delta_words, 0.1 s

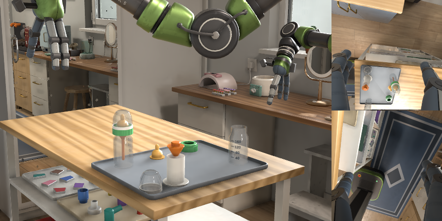R 396 365 1804, -12 99 1, 50 5 86, 126, tips 0 -75 146, 12 73 147, -12 73 147. L -275 142 1170, -12 99 1, -63 -8 77, 126, tips 0 75 145, 12 -74 147, -12 -74 147. Base. Camera 497, 0 22 98, 100 0 0

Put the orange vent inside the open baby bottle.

R left 3 near 9 tipleft 1 close 17t500512500i500488500m500488500 L right 7 down 4 away 1 cw 2 tipleft 1 close 16t500488500i500512500m500512500 B500500500
